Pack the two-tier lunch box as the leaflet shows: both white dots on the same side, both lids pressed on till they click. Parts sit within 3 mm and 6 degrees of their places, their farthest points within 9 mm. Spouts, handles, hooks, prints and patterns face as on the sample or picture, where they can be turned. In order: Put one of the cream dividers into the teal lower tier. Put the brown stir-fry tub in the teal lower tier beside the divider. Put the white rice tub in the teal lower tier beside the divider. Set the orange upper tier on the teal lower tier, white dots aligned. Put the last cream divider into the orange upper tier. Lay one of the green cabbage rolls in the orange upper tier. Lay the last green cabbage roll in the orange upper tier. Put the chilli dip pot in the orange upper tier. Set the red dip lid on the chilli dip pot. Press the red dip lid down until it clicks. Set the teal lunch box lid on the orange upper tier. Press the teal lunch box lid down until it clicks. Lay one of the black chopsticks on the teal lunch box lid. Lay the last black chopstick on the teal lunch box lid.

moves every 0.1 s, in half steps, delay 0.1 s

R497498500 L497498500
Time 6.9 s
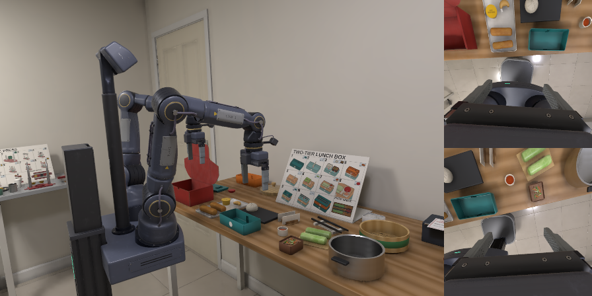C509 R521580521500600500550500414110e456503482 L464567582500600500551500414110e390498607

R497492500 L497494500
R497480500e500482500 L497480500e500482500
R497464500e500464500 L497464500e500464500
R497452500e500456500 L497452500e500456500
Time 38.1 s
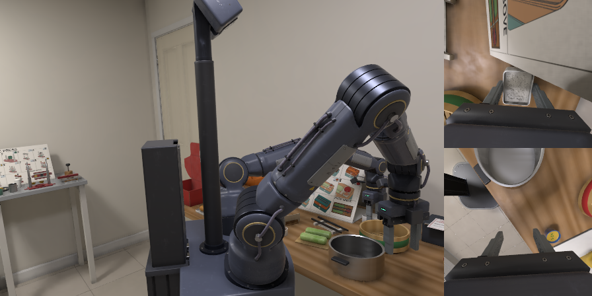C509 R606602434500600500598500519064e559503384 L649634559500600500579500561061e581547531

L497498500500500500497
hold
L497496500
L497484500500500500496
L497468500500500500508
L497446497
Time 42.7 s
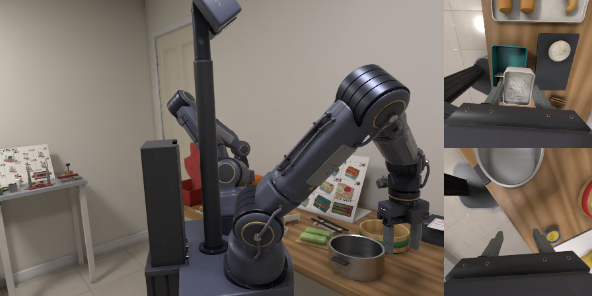C509 R605602434500600500598500519064e560503385 L510613576501600500583499556058e455504552

L462516513
L482506507
hold
hold
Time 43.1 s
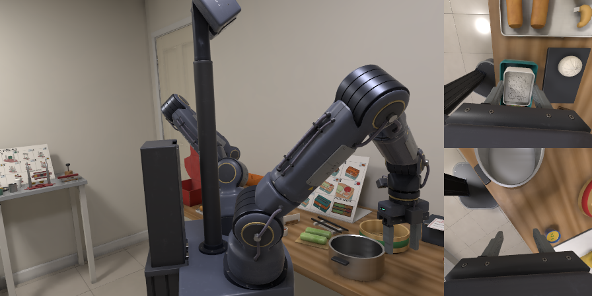C509 R605602434500600500598500519064e560503385 L502618579500600500582499557058e450507550

hold
hold
L499510498497500500500
L497522500
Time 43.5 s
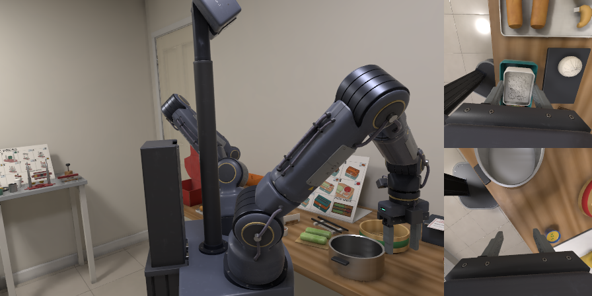C509 R605602434500600500598500519064e560503385 L502618579500600500582500557058e451507550

L498530501
L498532501
L500532500
L499532498
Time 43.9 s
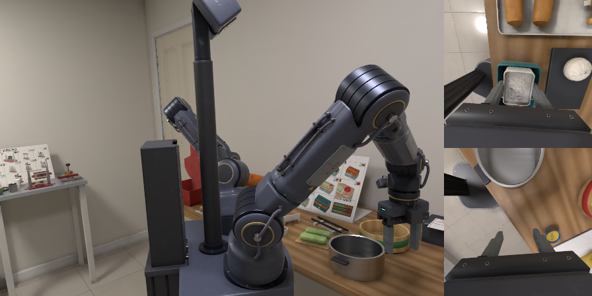C509 R605602434500600500598500519064e560503385 L502625579500600499583500557058e452510556

L499528498
L499524498
L499518498
L499512498
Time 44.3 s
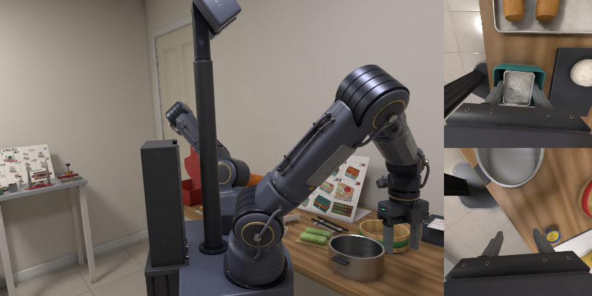C509 R605602434500600500598500519064e560503385 L502632579500600499582500557058e452514562

L499506498
hold
hold
hold
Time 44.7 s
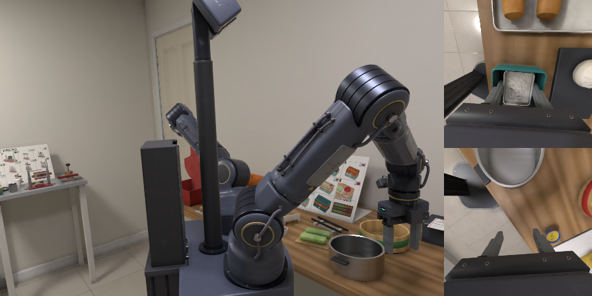C509 R605602434500600500598500519064e560503385 L502633579500600499582500557058e452516563

hold
hold
hold
hold
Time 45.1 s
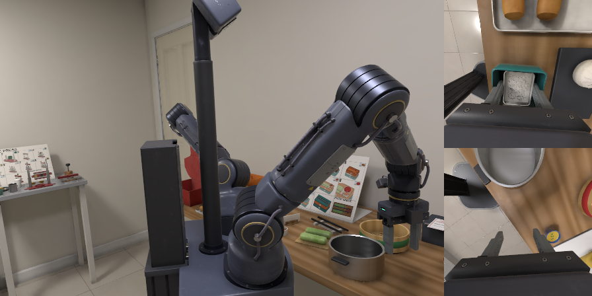C509 R605602434500600500598500519064e560503385 L502633579500600499582500557058e452516563

L499498498500500500510
L499498498500500500506
hold
hold
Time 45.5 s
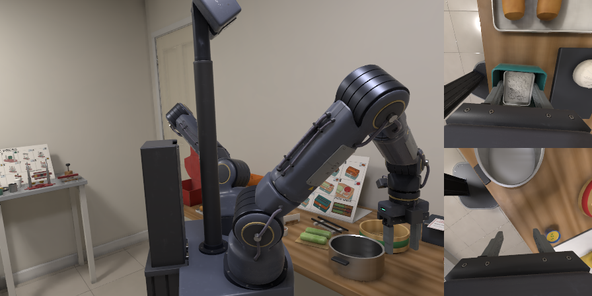C509 R605602434500600500598500519064e560503385 L502633579500600499582500557058e452516563

hold
hold
hold
hold
L500494500
